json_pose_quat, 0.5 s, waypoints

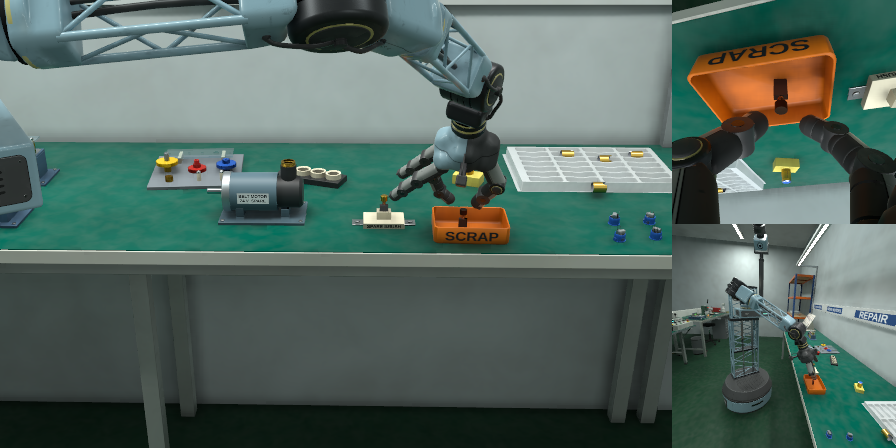R 948 74 78, 26 34 -90, -71 70 6, 29, tips 0 -27 176, 30 123 158, 0 25 178, -30 121 160. Base. Camera 27 -1075 681, 45 79 -41, 87 -49 -1
{"arm": {"position": [0.948, 0.074, 0.078], "rotation": [0.190, -0.371, 0.902, 0.110], "gripper": 0.029, "thumb": [0.000, -0.027, 0.176], "index": [0.030, 0.123, 0.158], "middle": [0.000, 0.025, 0.178], "ring": [-0.030, 0.121, 0.160]}, "base": [0.000, 0.000, 0.000]}

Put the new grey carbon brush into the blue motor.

{"arm": {"position": [0.894, 0.135, 0.121], "rotation": [0.183, -0.427, 0.877, 0.124], "gripper": 0.030, "thumb": [0.000, -0.028, 0.176], "index": [0.030, 0.124, 0.157], "middle": [0.000, 0.026, 0.178], "ring": [-0.030, 0.124, 0.157]}}
